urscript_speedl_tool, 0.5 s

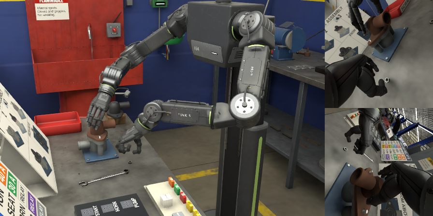R -240 511 1243, -34 93 -13, 1 -14 -99, 67, tips 13 1 105, 17 81 107, 3 80 105, -10 79 102, -23 80 90. L -115 588 1146, 0 100 0, 100 0 -8, 13, tips 14 -21 91, 14 -58 92, 5 -36 62, -8 -34 55, -18 -33 50. Base. Camera 624, 0 34 94, 100 -1 0

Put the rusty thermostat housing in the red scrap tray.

speedl(in_tool([0.004, -0.002, 0.011, 0.00, 0.00, 0.00]), a=5) # right
rq_move(38) # right
set_thumb([-0.002, -0.004, -0.001]) # right
set_index([-0.001, 0.000, -0.001]) # right
set_middle([0.000, -0.002, 0.000]) # right
set_ring([0.000, -0.002, 0.000]) # right
set_little([0.000, 0.000, 0.000]) # right
speedl(in_tool([0.000, 0.000, 0.000, 0.00, 0.00, 0.00]), a=5) # left
rq_move(211) # left
set_thumb([0.000, 0.000, 0.000]) # left
set_index([0.000, 0.000, 0.000]) # left
set_middle([0.000, 0.000, 0.000]) # left
set_ring([0.000, 0.000, 0.000]) # left
set_little([0.000, 0.000, 0.000]) # left
set_base([0.000, 0.000, 0.000])
